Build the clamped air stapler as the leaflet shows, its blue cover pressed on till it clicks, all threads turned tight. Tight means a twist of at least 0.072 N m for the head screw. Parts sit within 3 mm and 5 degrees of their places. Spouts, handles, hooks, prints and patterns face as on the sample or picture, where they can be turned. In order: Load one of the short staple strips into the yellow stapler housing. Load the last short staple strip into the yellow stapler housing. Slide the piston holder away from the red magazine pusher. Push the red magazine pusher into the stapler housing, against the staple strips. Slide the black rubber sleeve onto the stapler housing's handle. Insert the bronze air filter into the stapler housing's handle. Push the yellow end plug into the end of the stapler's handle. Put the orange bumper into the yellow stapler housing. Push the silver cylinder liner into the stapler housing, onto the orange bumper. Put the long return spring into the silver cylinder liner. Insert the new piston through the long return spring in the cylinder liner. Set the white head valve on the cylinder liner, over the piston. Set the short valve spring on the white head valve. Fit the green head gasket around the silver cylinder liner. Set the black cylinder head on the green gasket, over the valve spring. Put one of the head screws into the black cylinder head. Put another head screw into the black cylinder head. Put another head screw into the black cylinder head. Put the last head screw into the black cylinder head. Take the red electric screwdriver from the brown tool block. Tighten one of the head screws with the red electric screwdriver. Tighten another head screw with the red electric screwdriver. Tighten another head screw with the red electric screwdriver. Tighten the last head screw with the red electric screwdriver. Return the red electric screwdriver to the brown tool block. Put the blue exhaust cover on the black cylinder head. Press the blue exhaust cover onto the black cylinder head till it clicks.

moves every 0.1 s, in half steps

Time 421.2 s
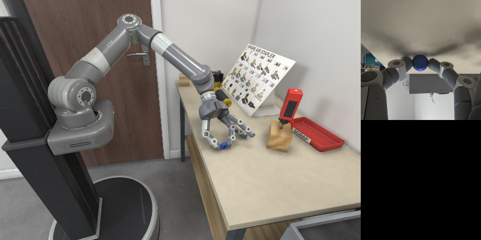C533 R541614388526570434595494531026t500473676i530613667m500522678r470607670e445525480

R501466502i500497502m500489497r500492504
R500456506507500501500i500495503r500492504
R501452513514502503500i500493504r500493504
R503446525524502506500r500495503
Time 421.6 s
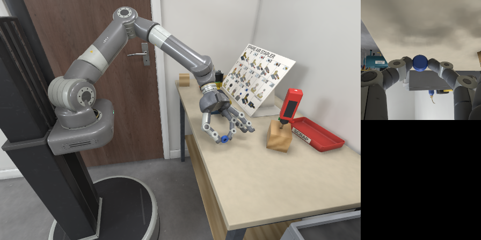C533 R541605390525574438595493530025t500474676i530607671m500522678r470599674e442517476

R504442537529500508500i500494503r500496502e488422442
R504440548533500508500i500494503e487428441
R506440558536502509500
R506442564536502509500i500495502
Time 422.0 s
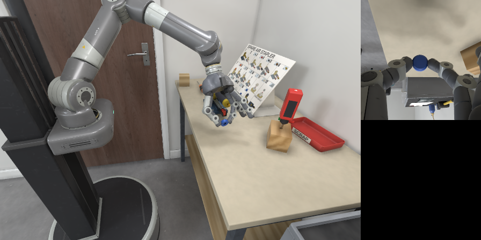C533 R541593401520588457596492528025t500474676i530600674m500521678r470595676e440501463

R506444569536502509500i500495502
R506446575536502509500
R508448579536502509500
R508450581537502511500
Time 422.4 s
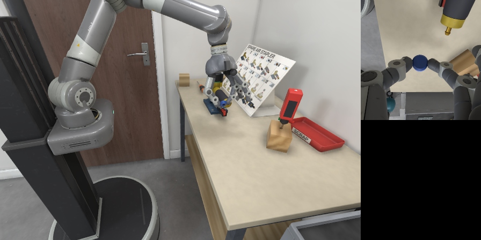C533 R543581417514597481596491525025t500474676i530595676m500521678r470595676e439492451

R507454583537502511500
R507456583537502511500e517494474
R505458584536502509500e521498477
R507462583537502511500e523500478
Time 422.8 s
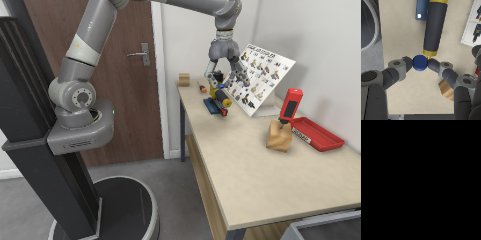C533 R544571436506600507597492521025t500474676i530595676m500521678r470595676e442490445

R507464583539502510500e526504479
R508466581539502510500e527506481
R506470579537502511500e528508484
R505474573537502511500e529510486
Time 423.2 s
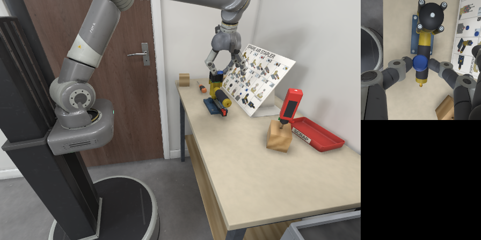C533 R545564452500595530598495519025t500474676i530595676m500521678r470595676e448491441

R506480569537502511500
R505488562537502511500
R507492555537500511500
R506498541532500511500
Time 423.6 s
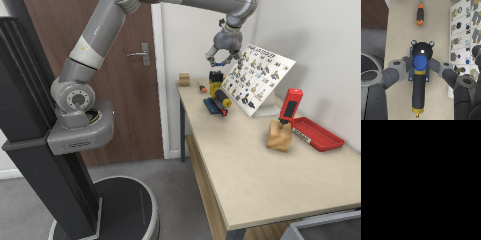C533 R546559468491582557599499517025t500474676i530595676m500521678r470595676e454493438

R503506529527502509500
R501518519519502505500
R500528511510502504500
R501530504505500502500
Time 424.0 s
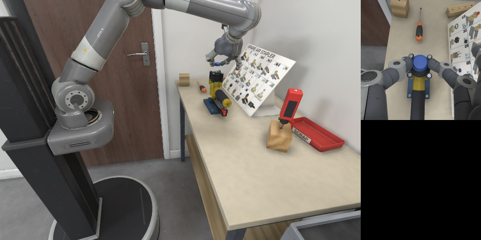C533 R546562473488572568599502516025t500474676i530595676m500522678r470595676e458496437

R501528502
R500516500
hold
hold
